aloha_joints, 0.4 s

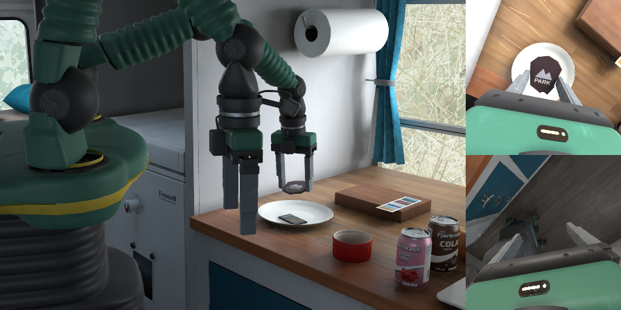R joints 14 6 -10 136 2 39 -25, 325 -311 985, 0 0 -100, 0 -100 0, 110. L joints -10 62 -27 75 30 45 25, 614 263 846, 8 5 -100, 75 -66 3, 65. Torso joints 662. Base. Camera 117 -1198 1307, 21 95 -24, 98 -22 0
[-0.179, 1.080, -0.472, 1.304, 0.528, 0.789, 0.438, 0.59, 0.244, 0.097, -0.171, 2.370, 0.029, 0.676, -0.436, 1.00, 0.662, 0.000, 0.000, 0.000]

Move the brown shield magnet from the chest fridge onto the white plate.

[-0.139, 1.158, -0.498, 1.103, 0.531, 0.907, 0.546, 0.50, 0.244, 0.096, -0.171, 2.370, 0.029, 0.676, -0.438, 1.00, 0.662, 0.000, 0.000, 0.000]
